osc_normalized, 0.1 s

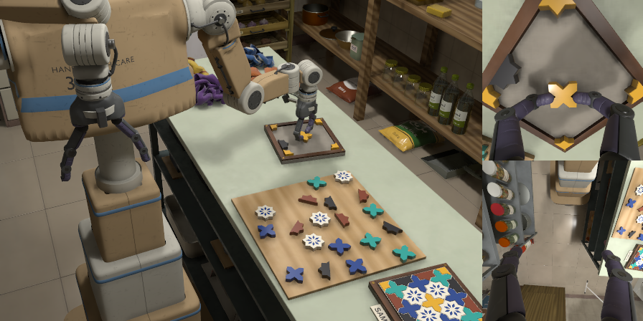R 401 -83 1239, 0 0 -100, 0 100 0, 126, tips 0 -74 146, 0 74 147. L -83 638 821, 0 0 -100, -56 83 0, 27, tips 0 23 130, 0 -20 131. Base. Camera 1271 -207 1843, -74 34 -58, 41 91 0

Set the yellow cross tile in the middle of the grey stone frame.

[0.000, 0.000, 0.000, 0.000, 0.000, 0.000, -1.00, 0.000, 0.000, 0.000, 0.000, 0.000, 0.000, 0.000, -0.001, -0.006, 0.000, 0.000, 0.000, 0.63, 0.000, 0.006, 0.006, 0.000, -0.013, 0.006, 0.000, 0.000, 0.000]
